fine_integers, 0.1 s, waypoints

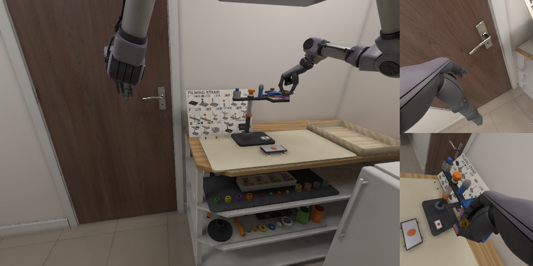R 444 -378 303, -1 0 -100, 82 58 -1, 18, tips 15 29 124, 22 61 125, 5 62 125, -11 40 58, -27 39 54. L 592 424 272, 0 0 -100, -100 0 0, 96, tips 15 12 123, 26 -105 124, 5 -106 125, -16 -106 122, -40 -102 103. Base. Camera -417 247 471, 91 -18 -38, -19 -98 1
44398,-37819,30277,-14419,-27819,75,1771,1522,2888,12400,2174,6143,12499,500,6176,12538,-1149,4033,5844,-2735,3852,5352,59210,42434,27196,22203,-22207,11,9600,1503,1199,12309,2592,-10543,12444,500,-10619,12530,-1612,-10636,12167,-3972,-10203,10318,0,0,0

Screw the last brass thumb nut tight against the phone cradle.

44594,-37857,30277,-25194,-18779,-3,349,1631,4213,12009,2075,5508,12291,500,5465,12239,-1153,4171,5630,-2725,3911,5212,59206,42451,27195,22214,-22215,7,9600,1500,1196,12309,2592,-10541,12444,500,-10617,12531,-1612,-10635,12167,-3972,-10202,10319,1,-1,-3
